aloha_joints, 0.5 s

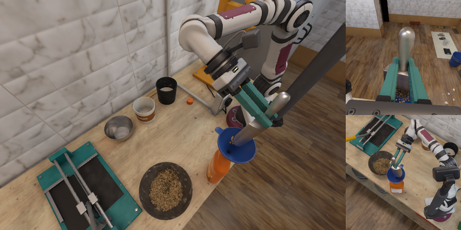R joints -24 14 82 3 142 20, 186 295 467, -68 58 -44, 67 74 -5, 17. Camera 398 493 749, -1 -58 -81, -100 0 2
[-0.412, 0.247, 1.427, 0.061, 2.483, 0.351, 0.21]

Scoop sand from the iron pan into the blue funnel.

[-0.423, 0.245, 1.429, 0.084, 2.459, 0.372, 0.00]
